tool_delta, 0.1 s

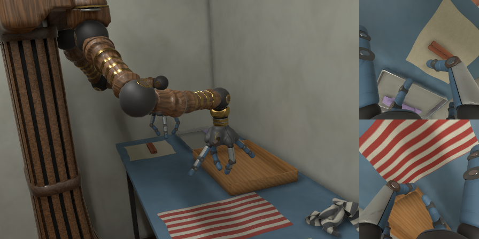R 125 577 1348, 0 100 0, -48 0 88, 28, tips 0 -24 179, 146 0 158, 0 23 179, -146 0 157. L -128 607 1990, 0 100 0, -100 0 -7, 60, tips 0 40 179, 146 0 158, 0 -40 179, -146 0 157. Base. Camera 725, -2 26 97, 100 8 0

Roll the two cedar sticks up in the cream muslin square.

R500500500500500500499t500499500i500500500m500500500r500500500 L500500500500500500501t500500500i500500500m500500500r500500500 B493496557
